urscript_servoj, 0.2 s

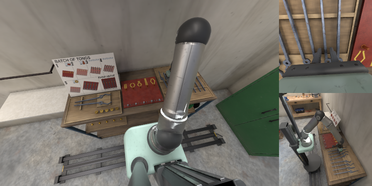R joints 19 35 -12 109 11 37 -40, 471 -229 36, -1 0 -100, -6 100 0, 28. Torso joints 508. Base. Camera 1 137 685, 52 -10 -85, -19 -98 0
servoj([0.3238, 0.6165, -0.2044, 1.9084, 0.1898, 0.6395, -0.7040])
rq_move(191)
set_torso([0.508])
set_base([0.000, 0.000, 0.0000])

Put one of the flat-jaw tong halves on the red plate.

servoj([0.3236, 0.6198, -0.2026, 1.9118, 0.1916, 0.6313, -0.7038])
